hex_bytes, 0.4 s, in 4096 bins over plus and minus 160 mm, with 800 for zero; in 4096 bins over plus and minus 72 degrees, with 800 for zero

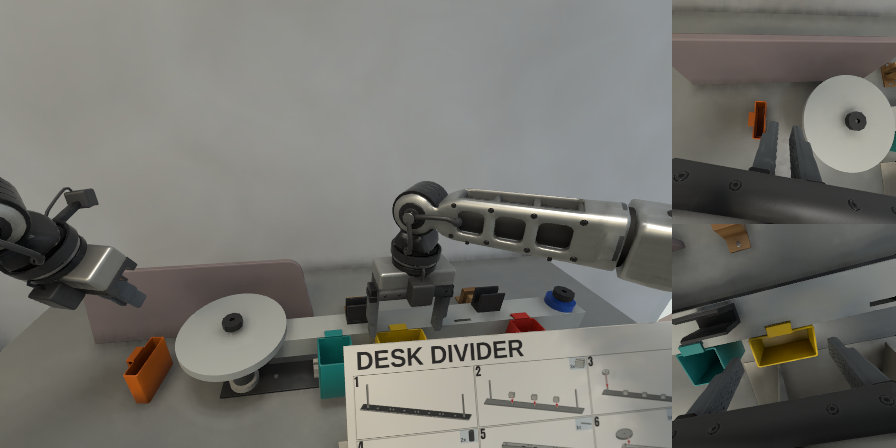R 114 357 354, 0 100 0, 99 0 12, 99. L -311 288 339, 9 88 47, 99 -1 -16, 15. Base. Head 6 26. Camera 1268, 0 44 90, 100 0 0

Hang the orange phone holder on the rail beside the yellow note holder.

8008008008008008001A862D709B198607B4745DDF800800800800800
